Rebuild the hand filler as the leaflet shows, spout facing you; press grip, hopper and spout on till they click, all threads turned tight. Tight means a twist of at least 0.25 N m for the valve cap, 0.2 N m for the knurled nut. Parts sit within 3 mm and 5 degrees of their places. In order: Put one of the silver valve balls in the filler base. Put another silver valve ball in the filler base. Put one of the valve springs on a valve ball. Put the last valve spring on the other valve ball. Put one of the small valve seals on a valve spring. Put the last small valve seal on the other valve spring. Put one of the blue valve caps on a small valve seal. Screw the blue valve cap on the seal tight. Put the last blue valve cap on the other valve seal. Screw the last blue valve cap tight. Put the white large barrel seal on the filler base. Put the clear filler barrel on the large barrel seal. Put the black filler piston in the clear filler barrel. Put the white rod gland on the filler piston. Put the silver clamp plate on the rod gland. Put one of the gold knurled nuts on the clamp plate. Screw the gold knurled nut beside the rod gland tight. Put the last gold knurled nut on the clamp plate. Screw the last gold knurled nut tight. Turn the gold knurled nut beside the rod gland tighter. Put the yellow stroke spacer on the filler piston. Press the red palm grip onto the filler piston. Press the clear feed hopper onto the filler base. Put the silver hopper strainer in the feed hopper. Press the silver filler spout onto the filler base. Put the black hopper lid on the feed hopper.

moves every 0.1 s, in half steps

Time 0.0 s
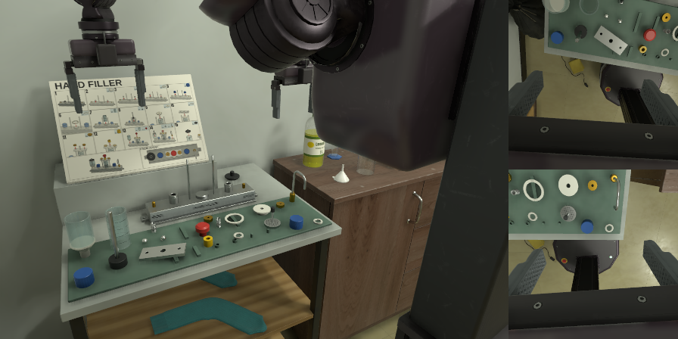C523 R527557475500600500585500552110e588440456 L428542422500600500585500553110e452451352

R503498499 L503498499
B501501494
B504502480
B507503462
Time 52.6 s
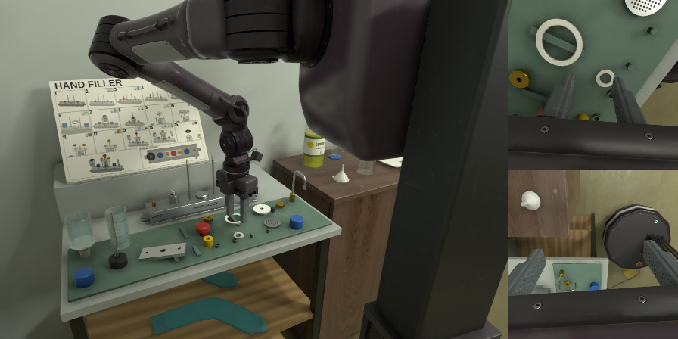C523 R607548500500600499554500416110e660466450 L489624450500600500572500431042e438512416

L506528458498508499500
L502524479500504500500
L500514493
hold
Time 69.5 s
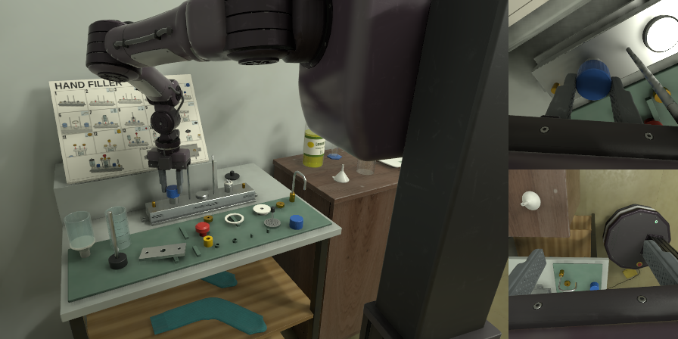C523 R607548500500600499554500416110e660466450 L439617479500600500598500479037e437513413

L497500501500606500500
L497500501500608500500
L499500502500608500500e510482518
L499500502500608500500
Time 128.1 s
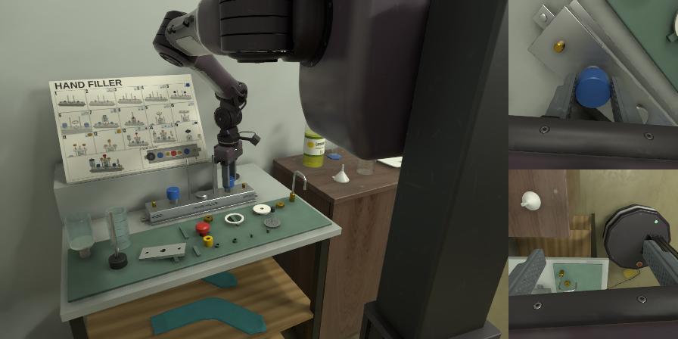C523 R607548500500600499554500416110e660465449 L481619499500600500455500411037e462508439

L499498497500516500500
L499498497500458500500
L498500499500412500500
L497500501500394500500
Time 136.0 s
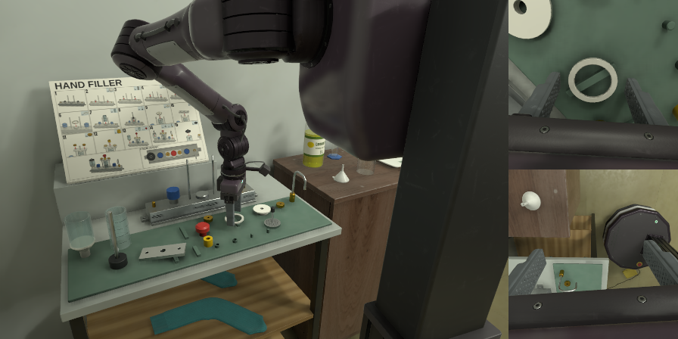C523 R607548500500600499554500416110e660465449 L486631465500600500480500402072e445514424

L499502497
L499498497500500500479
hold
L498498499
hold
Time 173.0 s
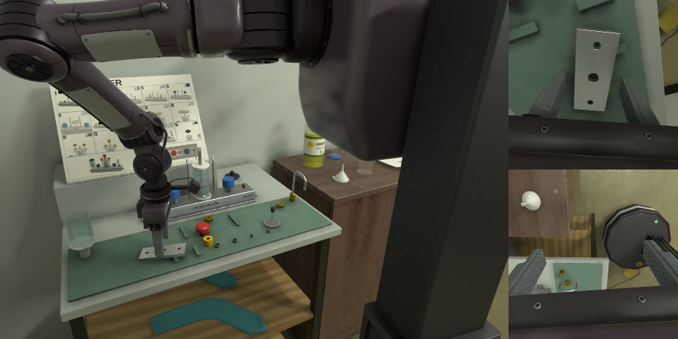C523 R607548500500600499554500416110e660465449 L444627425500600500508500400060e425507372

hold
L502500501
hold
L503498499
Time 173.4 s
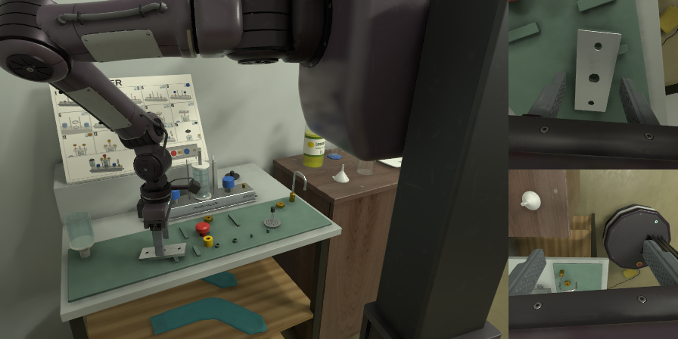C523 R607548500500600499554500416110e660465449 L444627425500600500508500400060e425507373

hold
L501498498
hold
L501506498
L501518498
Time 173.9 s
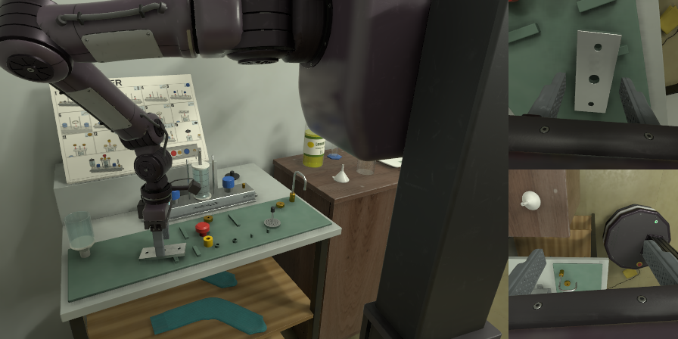C523 R607548500500600499554500416110e660465449 L444628425500600500508500400060e425507373

L501526498
L501526498
L500518500
hold
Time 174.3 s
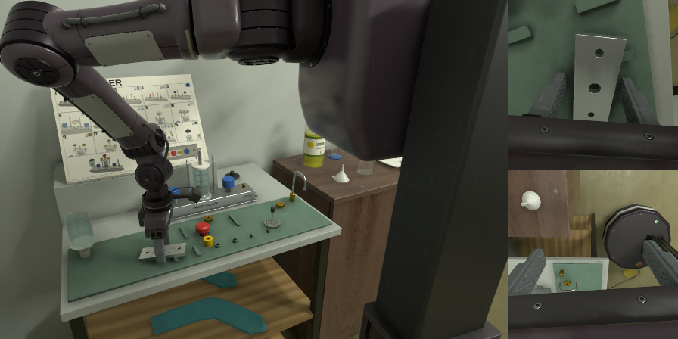C523 R607548500500600499554500416110e660465449 L444633425500600500508500400060e426509377

L501500498
L502498497500500500479
hold
hold
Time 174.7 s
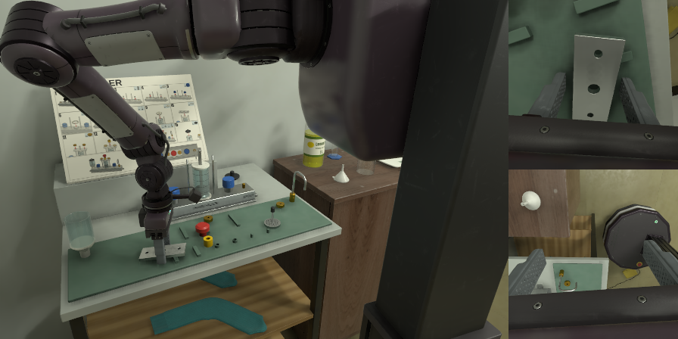C523 R607548500500600499554500416110e660465449 L444633425500600500508500400057e426509377

hold
hold
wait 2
L500498500502500501493
L500498500502500501504
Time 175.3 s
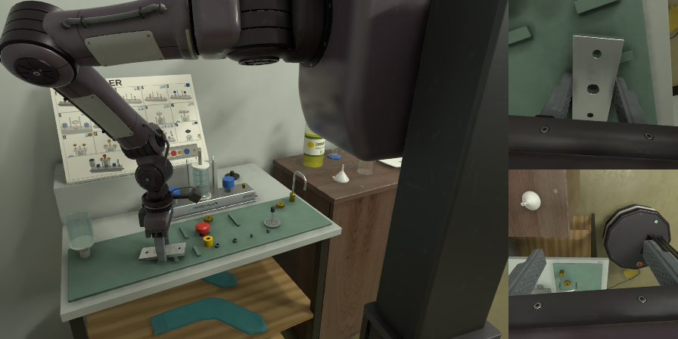C523 R607548500500600499554500416110e660465449 L444633425500600500508500400044e426509376

hold
hold
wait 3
L501476498
L502450504500498500500
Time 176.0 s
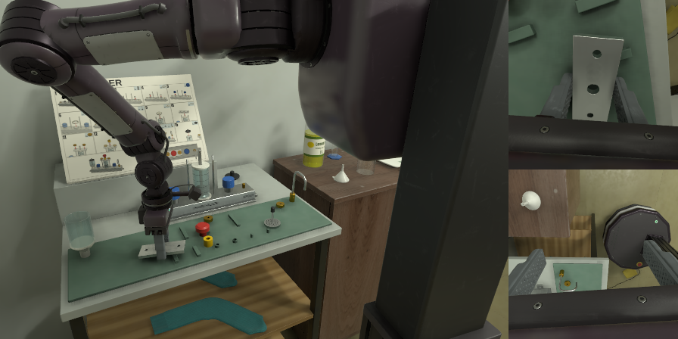C523 R607548500500600499554500416110e660465449 L444630425500600500508500400044e426509375

L507432529500494500500
L515422553500490500500
L521422574500488500500
L521428581498486499500
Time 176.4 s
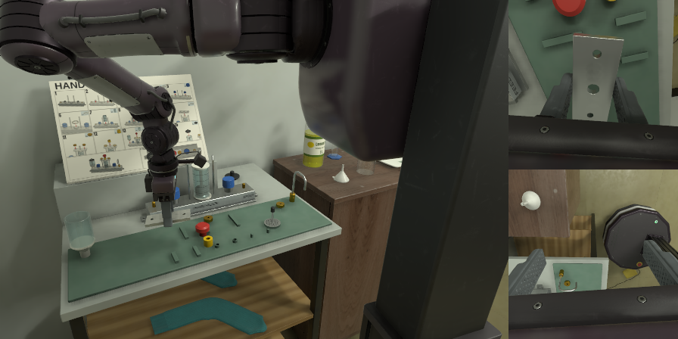C523 R607548500500600499554500416110e660465449 L447614438500600501516501401044e425506377

L521432584498486499500e504482570
L523430582499486502500
L523430582499486502500
L523430582500486500500
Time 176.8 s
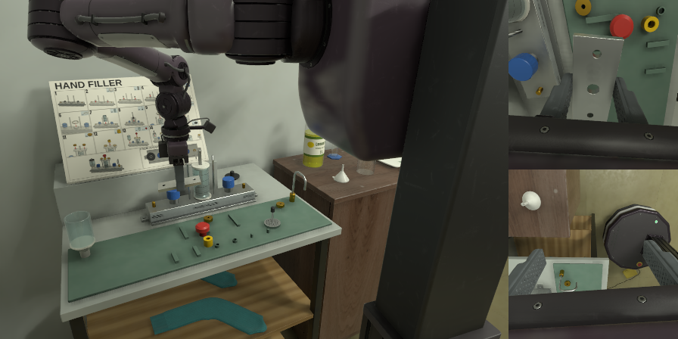C523 R607548500500600499554500416110e660465449 L452599457500600500527500404044e427502392

L523430582500486500500
L523432582500486500500e529456576
L523434585502486501500e538440580
L522438586502486501500e546440579
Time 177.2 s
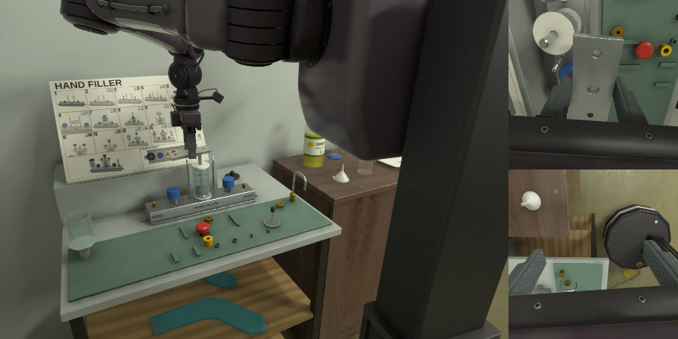C523 R607548500500600499554500416110e660465449 L457584476500600500537500407044e433493408

L523462582500486500500e550464576
L520490575502486501500e551490572
L511514548e535510549
L502524518e517516525
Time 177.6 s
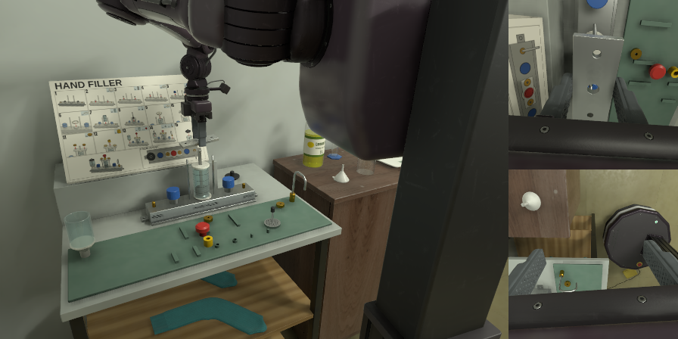C523 R607548500500600499554500416110e660465449 L460583490499600500544500410044e442489421

L500516500501498498500
hold
hold
L499498497
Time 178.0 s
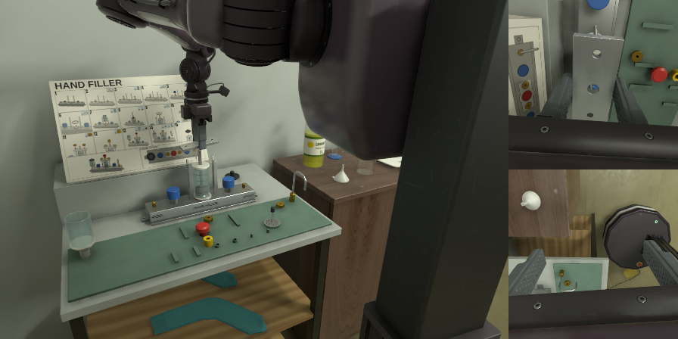C523 R607548500500600499554500416110e660465449 L460585490500600500545500411044e443490422

L498500499
L501508498
L501514498
L499516497500498500500
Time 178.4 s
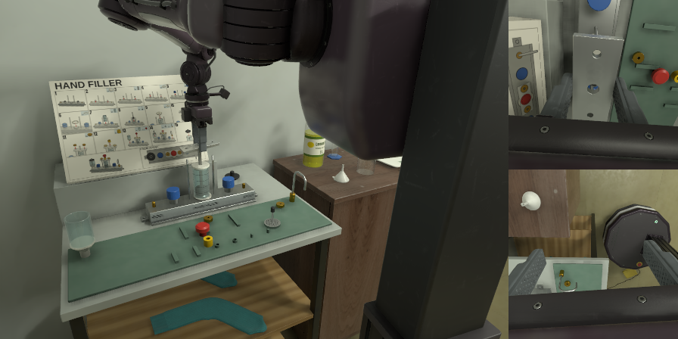C523 R607548500500600499554500416110e660465449 L460587490500600500545500411044e443491422

L499516497
L499516497
L501516496
L501516496
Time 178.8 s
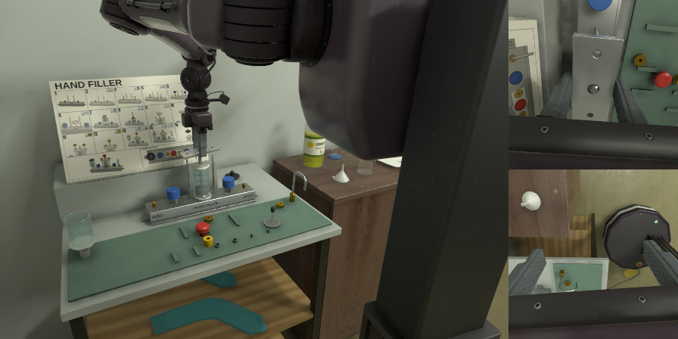C523 R607548500500600499554500416110e660465449 L460591490500600500546500411044e443493423

L499516497
L499516497
L501516498
L501518498
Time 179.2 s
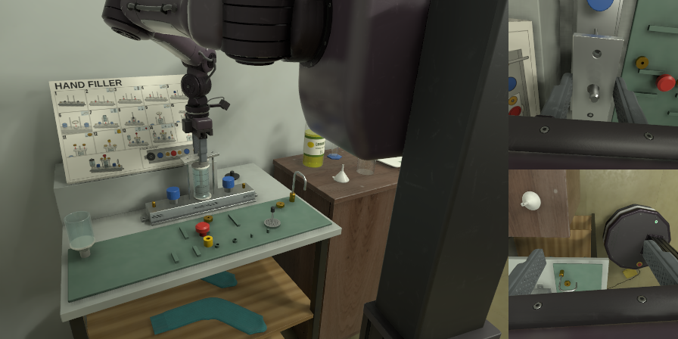C523 R607548500500600499554500416110e660465449 L460595490500600500546500411044e443495424

L499516497
L499510497
hold
hold
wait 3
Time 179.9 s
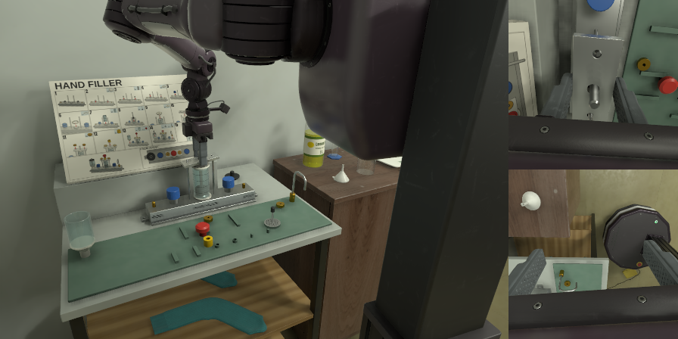C523 R607548500500600499554500416110e660465449 L460597490500600500546500411044e444497424

L499496497
hold
hold
hold
L499502497
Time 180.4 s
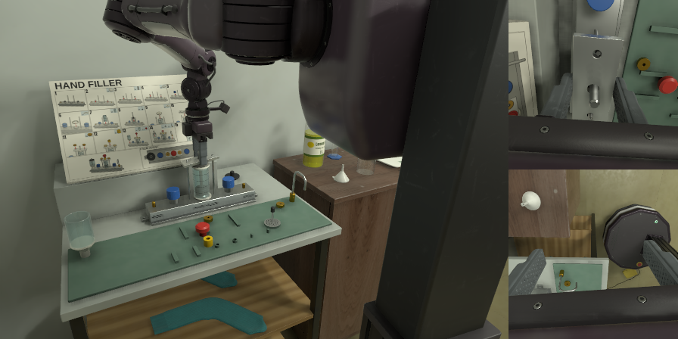C523 R607548500500600499554500416110e660465449 L460597490500600500546500411044e444497424

L499506497
L499506497
L499504497500500500510
hold
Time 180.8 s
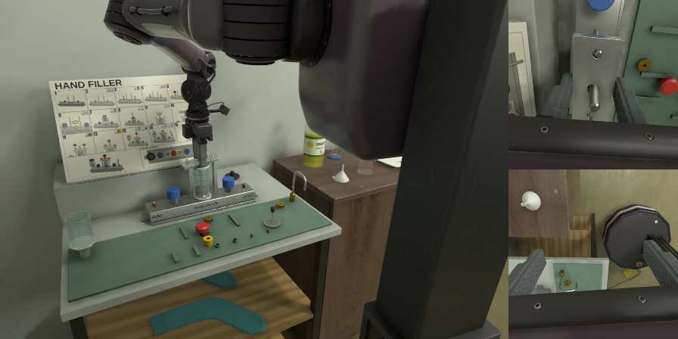C523 R607548500500600499554500416110e660465449 L460599490500600500546500411044e444497424

hold
hold
hold
hold
L502476497500500500486
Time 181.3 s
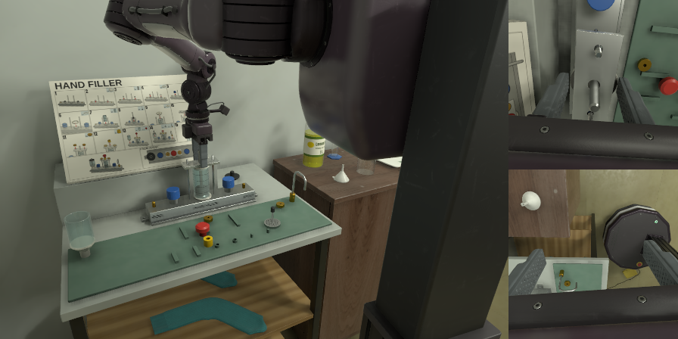C523 R607548500500600499554500416110e660465449 L460598490500600500546500411054e444497424

L505450496
L518424495e501462496
L538418494500502500500e506458499
L568458492e518480517
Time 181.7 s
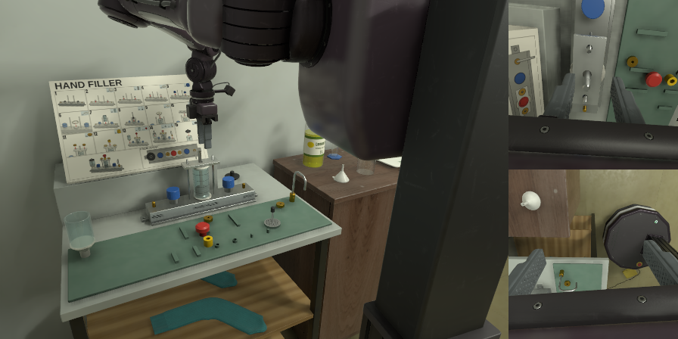C523 R607548500500600499554500416110e660465449 L466583490500600501545501411040e443490422

L592508491
L598542493500502500500
L594558492
L590562490500502500500
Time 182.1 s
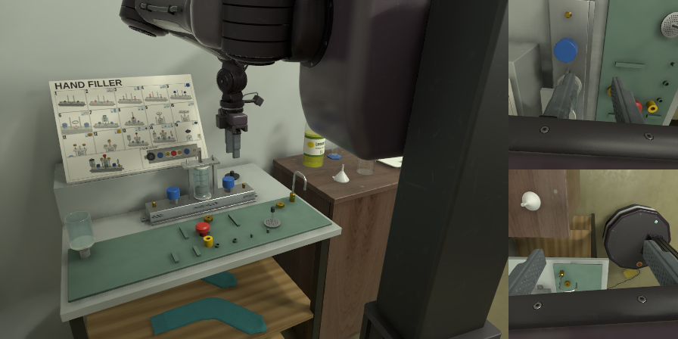C523 R607548500500600499554500416110e660465449 L487593488500600500544500410040e449494430

L588562491500502500500
L588564491
L589564489501502498500e558540543
L588564491
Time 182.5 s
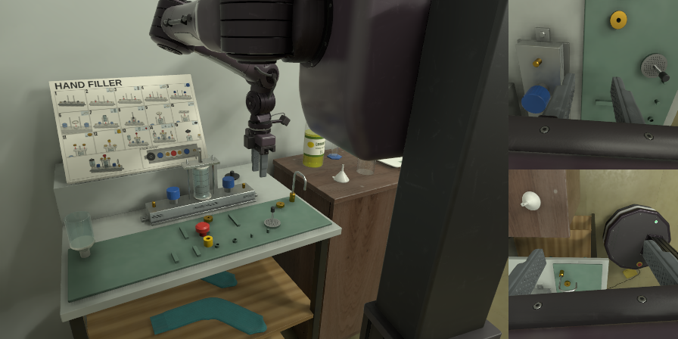C523 R607548500500600499554500416110e660465449 L507607487500600500543500410040e460503438

L583564490500502500500
L569566493500502500500
L554564495
L528552494
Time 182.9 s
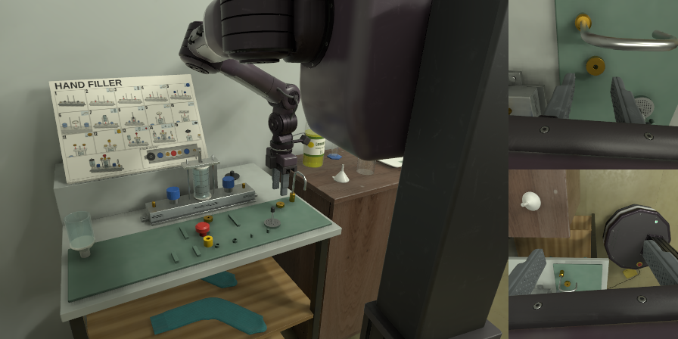C523 R607548500500600499554500416110e660465449 L522622486500600499542500409040e473513444

L506538494
L498520496
hold
hold
hold
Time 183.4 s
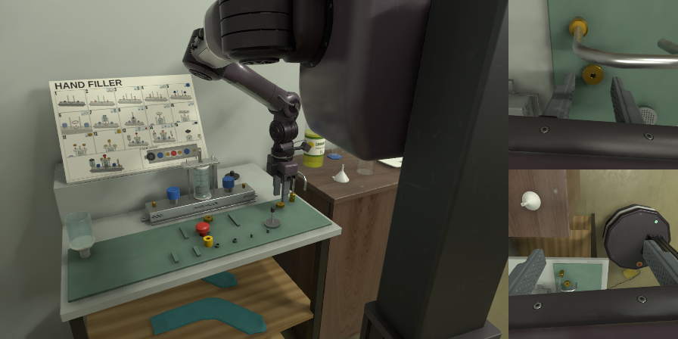C523 R607548500500600499554500416110e660465449 L522626486500600500542500409040e475517444

L498512499
L498528499
L498532496
L498526496
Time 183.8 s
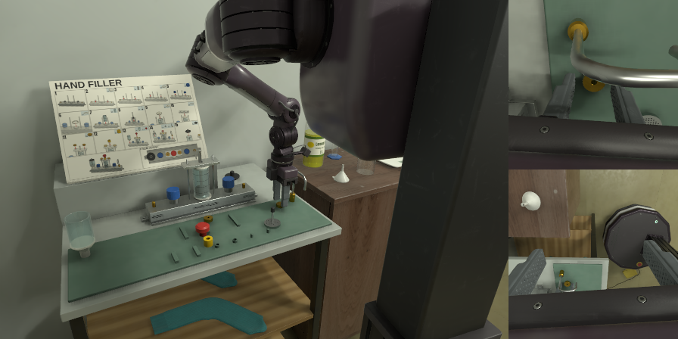C523 R607548500500600499554500416110e660465449 L521631486500600500542500409040e476520444

L499514497
L499502497
hold
L498498496500500500481
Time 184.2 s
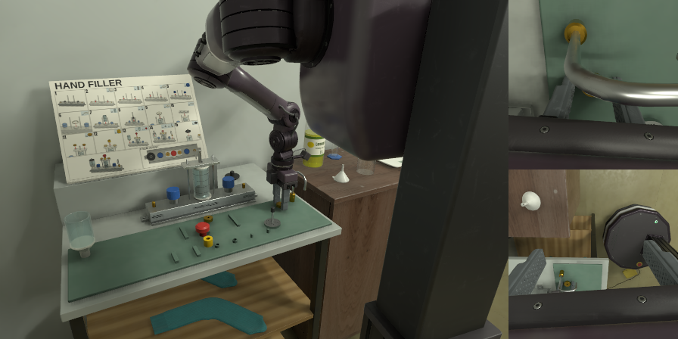C523 R607548500500600499554500416110e660465449 L522633486500600500542500409040e477521444

hold
hold
hold
hold
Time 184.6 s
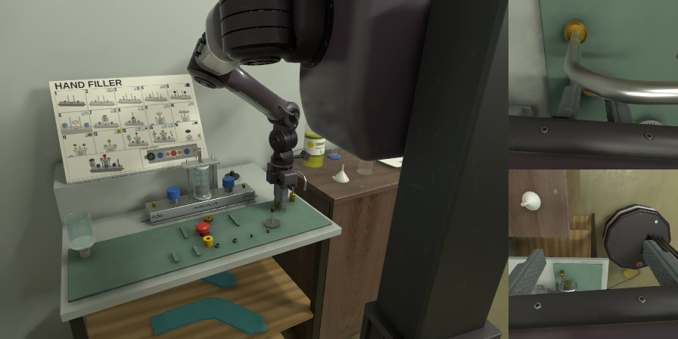C523 R607548500500600499554500416110e660465449 L521633486500600500542500409025e477521444

hold
L499498497501500498495
hold
hold
L499478497e501482506
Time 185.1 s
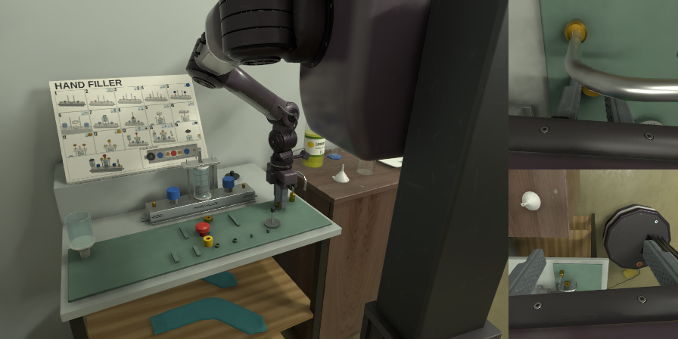C523 R607548500500600499554500416110e660465449 L521633486500600500542500409025e476521443

L497456498502498501500
L484442502502486501500
L473440501500474500500
L466452501498468499500
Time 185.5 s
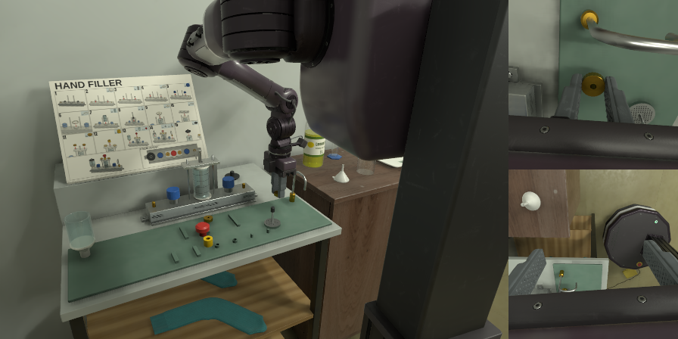C523 R607548500500600499554500416110e660465449 L519621487500600501551501414025e471514443

L465466503498466499500
L466474504500464500500
L466474504500464500500
L465474503500464500500
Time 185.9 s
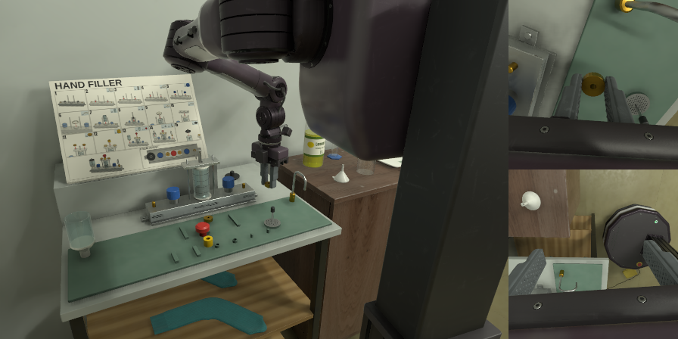C523 R607548500500600499554500416110e660465449 L511615488500600500572500431025e464512440

L465474503500464500500
L465474503500464500500
L465474503500464500500e484488492
L466474501500464500500
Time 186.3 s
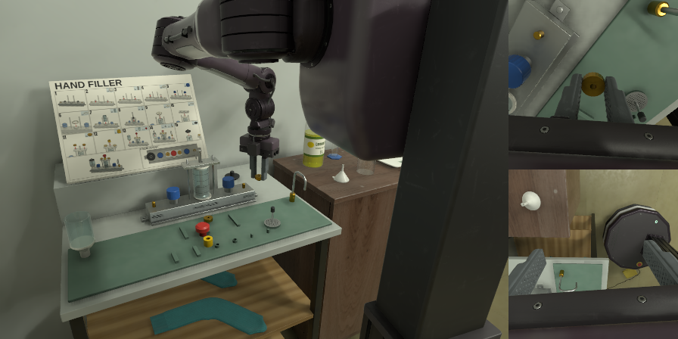C523 R607548500500600499554500416110e660465449 L503609489500600500589500454025e459510437

L465474503500464500500
L465474503500466500500
L465474503500466500500
L466474504500464500500
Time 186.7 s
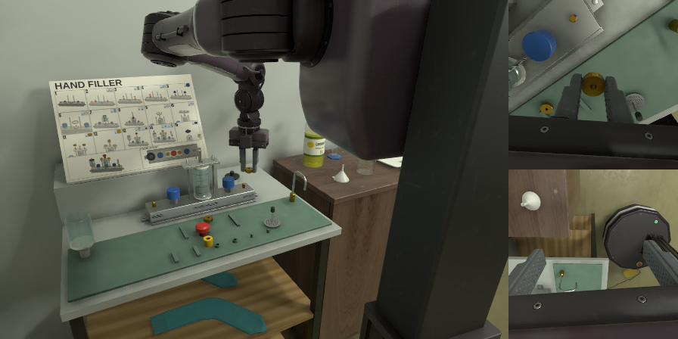C523 R607548500500600499554500416110e660465449 L496604490500600500598500479025e455509434

L465476503500464500500
L465476503500464500500e490478493
L465474503500464500500e492470494
L465474503500464500500e494472498
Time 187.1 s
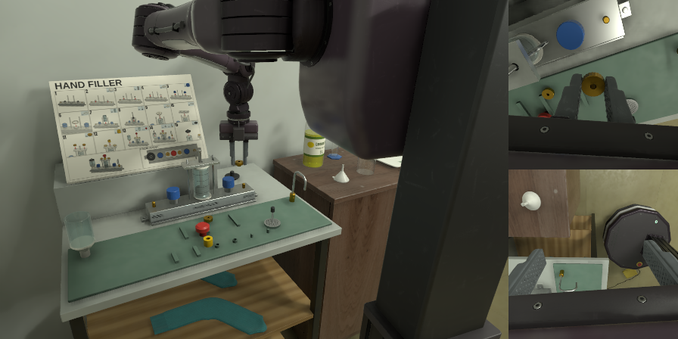C523 R607548500500600499554500416110e660465449 L488598492500600500600500507025e451505432

L466476501500466500500e494472498
Re492498504 L466474504500466500500e495472497
L465472503500464500500e493474496
Re497502505 L463474502500464500500e494484494
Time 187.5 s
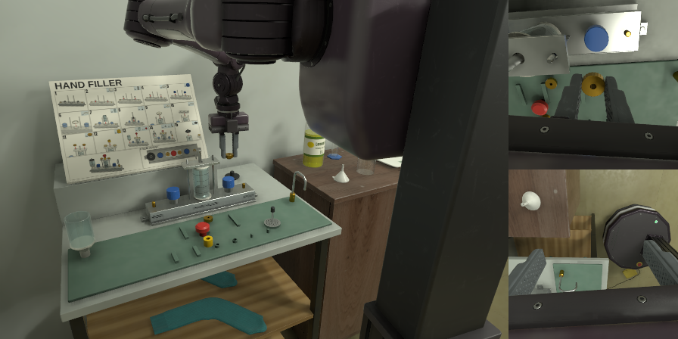C523 R607548500500600499554500416110e660465449 L481593493500600500594500534025e449499430

L465476503500464500500e494494494
L466480501500464500500e494498494
L467482502500466500500
L470486502500468500500
